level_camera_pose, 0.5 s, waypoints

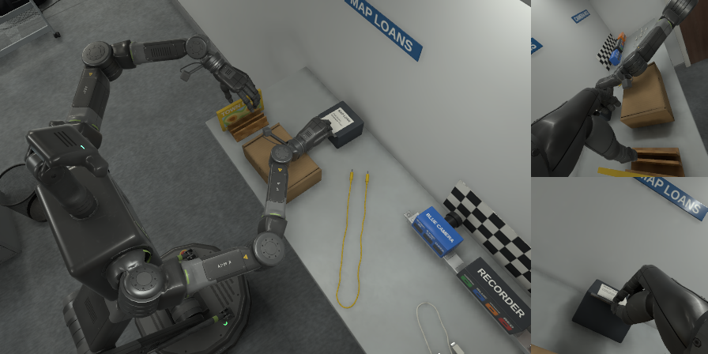R 84 1095 784, 47 70 54, 61 -70 38, 0, tips 15 38 124, 17 51 125, 7 44 69, -10 40 61, -21 40 56. L -185 1003 830, 17 98 -12, -80 21 56, 83, tips 15 2 125, 21 -96 126, 4 -96 125, -13 -97 122, -27 -93 108. Base. Camera 1185, -9 87 48, 99 10 0
R521774446547570554561430538000t500500500i500500500m500500500r500500500l500500500 L454751457517598488420521556083t500500500i500500500m500500500r500500500l500500500 B500500500

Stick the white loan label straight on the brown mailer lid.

R520767445549567555559427536000t501510497i502488496m500500496r500501496l500500497 Li500501500r500501500l499497498
